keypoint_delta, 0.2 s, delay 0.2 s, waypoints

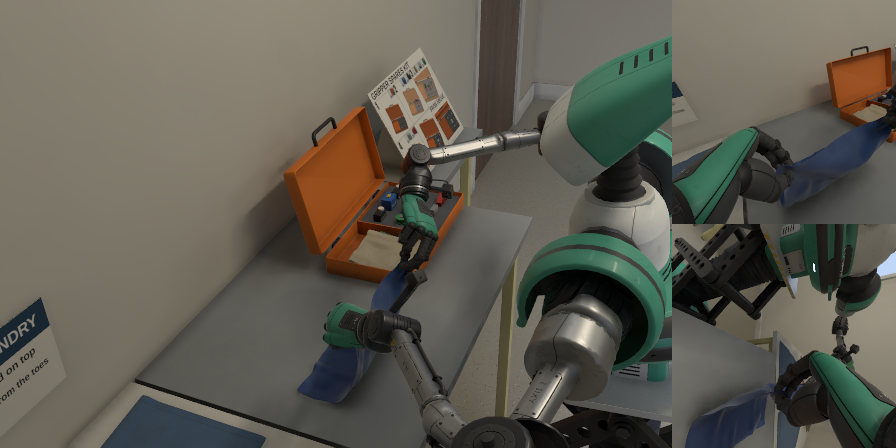R 85 868 1280, -50 79 -35, 47 -9 -88, 0, tips 16 43 122, 23 55 124, 6 54 123, -10 43 56, -22 42 51. L -17 870 1066, 10 86 50, 83 21 -52, 0, tips 17 -43 122, 23 -56 124, 6 -54 124, -10 -43 56, -22 -42 51. Base. Camera 1838, -3 51 86, 100 6 0

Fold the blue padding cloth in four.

R530532487506501495505499495t501507497i499495498m500497499r500500500l500500500 L531531485502501498502501499t500491497i499505498m500504498r500501501l500500500 B500500500
